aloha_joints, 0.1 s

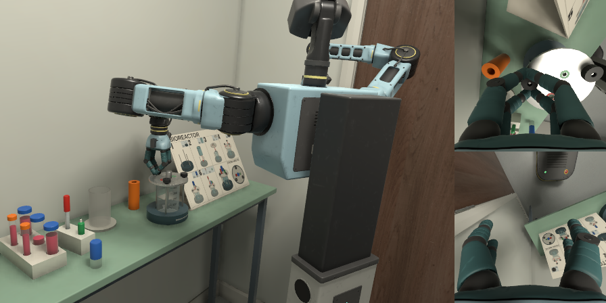R joints -2 125 24 115 -50 92 124, 366 -301 411, 0 0 -100, 0 100 0, 112, tips 19 -66 131, 19 66 131, -19 66 131, -19 -66 131. L joints 96 55 -106 97 -88 78 -95, 495 271 164, 0 0 -100, -72 -69 0, 0, tips 19 -1 127, 19 -7 132, -19 -3 130, -19 5 130. Torso joints 771. Base. Camera -627 680 546, 82 -51 -24, -51 -86 8
[1.669, 0.958, -1.857, 1.689, -1.544, 1.361, -1.658, 0.00, 0.019, -0.001, 0.127, 0.019, -0.007, 0.132, -0.019, -0.003, 0.130, -0.019, 0.005, 0.130, -0.029, 2.181, 0.417, 2.015, -0.864, 1.599, 2.169, 1.00, 0.019, -0.066, 0.131, 0.019, 0.066, 0.131, -0.019, 0.066, 0.131, -0.019, -0.066, 0.131, 0.771, 0.000, 0.000, 0.000]

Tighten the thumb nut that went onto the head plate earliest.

[1.684, 0.954, -1.868, 1.684, -1.533, 1.359, -2.185, 0.00, 0.019, -0.029, 0.104, 0.019, 0.040, 0.081, -0.019, 0.040, 0.083, -0.019, -0.040, 0.084, -0.030, 2.186, 0.421, 2.007, -0.859, 1.604, 2.166, 1.00, 0.019, -0.066, 0.131, 0.019, 0.066, 0.131, -0.019, 0.066, 0.131, -0.019, -0.066, 0.131, 0.768, 0.000, 0.000, 0.000]
